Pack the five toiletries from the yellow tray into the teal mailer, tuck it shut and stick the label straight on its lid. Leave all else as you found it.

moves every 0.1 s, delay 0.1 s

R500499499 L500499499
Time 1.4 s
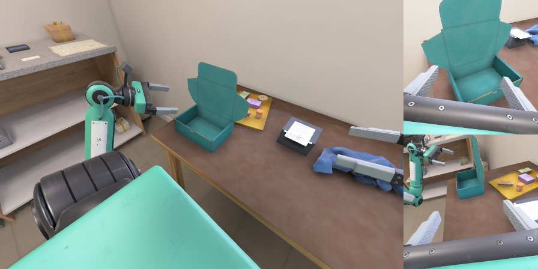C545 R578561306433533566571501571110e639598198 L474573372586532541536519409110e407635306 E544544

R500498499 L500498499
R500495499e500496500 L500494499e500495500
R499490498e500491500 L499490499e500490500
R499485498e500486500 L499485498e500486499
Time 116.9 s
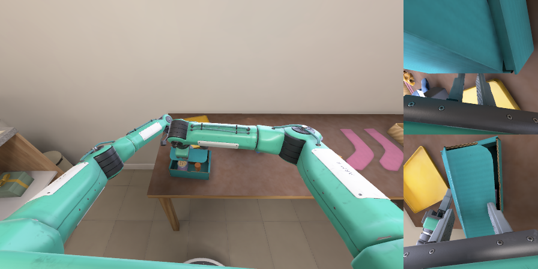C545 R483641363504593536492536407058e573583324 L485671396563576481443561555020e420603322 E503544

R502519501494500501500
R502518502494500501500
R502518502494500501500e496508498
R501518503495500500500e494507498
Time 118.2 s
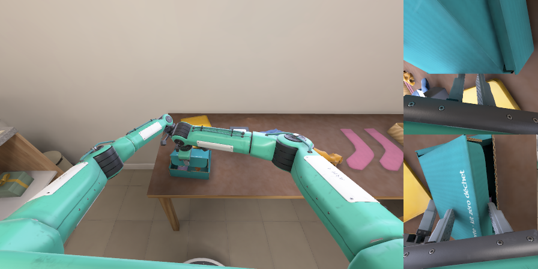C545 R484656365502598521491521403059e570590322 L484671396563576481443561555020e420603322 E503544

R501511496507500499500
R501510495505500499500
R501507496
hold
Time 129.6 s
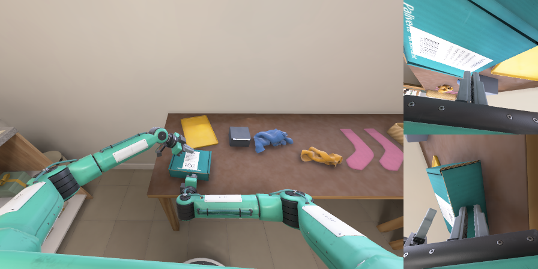C545 R491672349507552585494585448012e579629295 L488660382568572517476500597002e389608305 E503544

L501509497
L500506496
L500502494
L499502486
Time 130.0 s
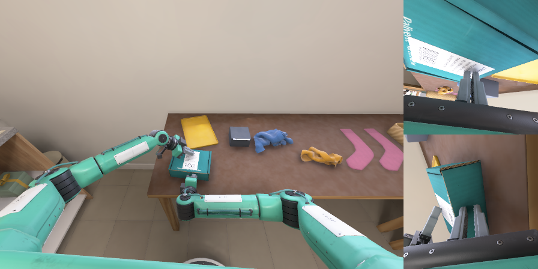C545 R491672349507552585494585448012e579629295 L488663382568572517476500597003e390610304 E503544

L498502477
L498502470e485498489
L497502468
L497502468
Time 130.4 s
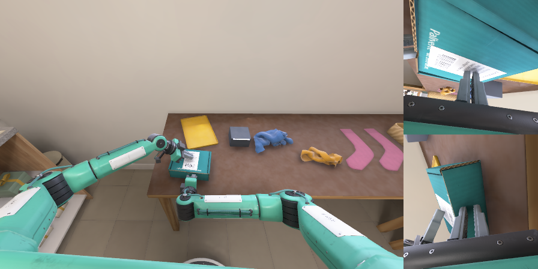C545 R490672349507552585494585448012e579629295 L487663374568572517476500597003e385610300 E503544

L498502472
L499502480
L500502487
hold
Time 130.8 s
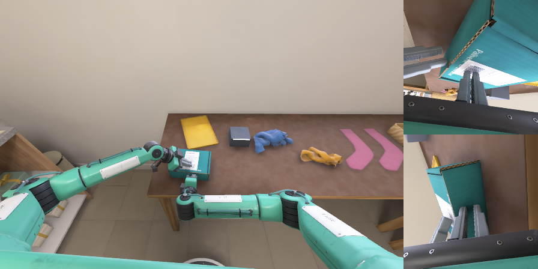C545 R491672349507552585494585448012e579629295 L486664363568572518475499597003e379609295 E503544

hold
hold
R500493494500500500540 L497493499500500501540
R501485488500500500540 L491484500500500501540
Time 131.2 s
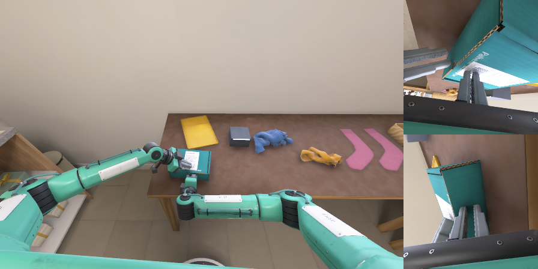C545 R490672349507552585494585448012e579629295 L486664362568572517476500597003e378609295 E503544

R505473482500500500540e507495504 L481470503500500500540
R510462479500500500540e512492506 L470462505500500500540
R518454482500500500527e518490506 L460461507500501500529
R525450487e522487506 L454462509
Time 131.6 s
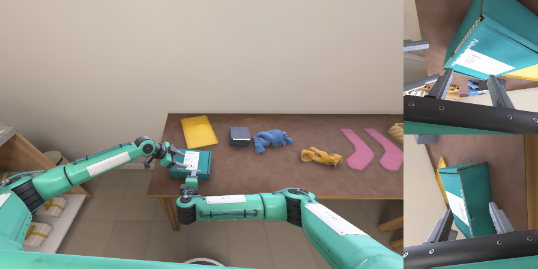C545 R492661342507553585495585448074e582627296 L477653363567572517475499597071e372603292 E503544

R527451491e523484507 L454465509
R526455492e521484507 L458468509
R520466494 L469477506
R514477496 L480484503
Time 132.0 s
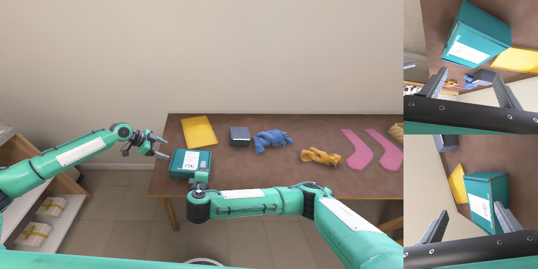C545 R502643338507553585495585447080e592621299 L459639367567572517476500597080e361592287 E503544

R507488498 L491492501
R502496499 L498497500
hold
hold
